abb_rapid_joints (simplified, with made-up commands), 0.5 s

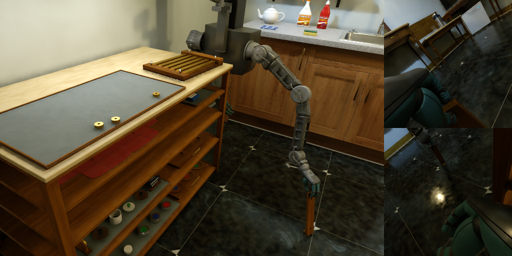R joints -52 24 -44 127 20 -57 16, -67 42 415, -74 32 -58, 63 62 -46, 26, tips 15 27 124, 24 67 125, 6 67 125, -10 40 66. L joints 8 65 -79 56 -18 -41 163, 242 761 251, 13 30 -95, -38 -86 -33, 5, tips 15 -36 124, 24 -56 125, 7 -56 126, -10 -43 56. Torso joints 18. Base. Camera 1568 891 1295, -70 -51 -50, -61 79 5
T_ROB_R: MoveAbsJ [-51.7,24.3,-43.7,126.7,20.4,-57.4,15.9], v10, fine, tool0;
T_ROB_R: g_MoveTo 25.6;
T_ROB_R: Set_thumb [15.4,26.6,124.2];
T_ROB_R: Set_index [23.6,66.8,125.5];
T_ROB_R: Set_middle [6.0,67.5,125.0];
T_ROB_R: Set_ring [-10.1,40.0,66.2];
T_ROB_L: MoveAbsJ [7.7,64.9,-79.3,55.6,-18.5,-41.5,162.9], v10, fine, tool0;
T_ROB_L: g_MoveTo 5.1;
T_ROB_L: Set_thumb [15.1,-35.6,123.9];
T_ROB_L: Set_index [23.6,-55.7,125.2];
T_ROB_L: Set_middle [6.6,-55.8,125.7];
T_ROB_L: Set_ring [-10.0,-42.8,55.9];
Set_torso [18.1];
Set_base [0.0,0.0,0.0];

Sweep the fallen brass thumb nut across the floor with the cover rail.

T_ROB_R: g_MoveTo 26.0;
T_ROB_R: Set_index [23.7,67.0,125.5];
T_ROB_R: Set_middle [6.0,66.8,125.5];
T_ROB_R: Set_ring [-10.1,39.9,65.6];
T_ROB_L: MoveAbsJ [5.6,72.0,-79.1,70.0,-12.9,-42.6,159.1], v150, fine, tool0;
T_ROB_L: g_MoveTo 0.0;
T_ROB_L: Set_thumb [21.9,-79.5,96.9];
T_ROB_L: Set_index [18.7,-32.6,113.1];
T_ROB_L: Set_middle [3.9,-32.7,111.7];
T_ROB_L: Set_ring [-9.9,-41.9,56.4];
Set_base [0.2,0.0,0.0];
